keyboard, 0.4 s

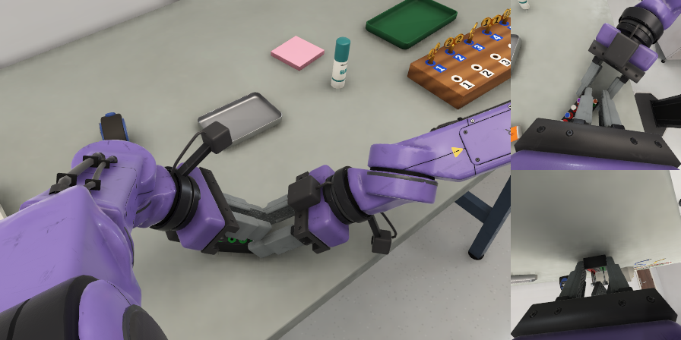R -2 551 381, -77 64 6, -8 0 -100, 39. L -12 514 371, 65 71 28, 40 0 -92, 17. Camera 574, -2 74 67, 100 2 0

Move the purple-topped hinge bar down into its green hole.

R> x10 L> a7 r13 w14
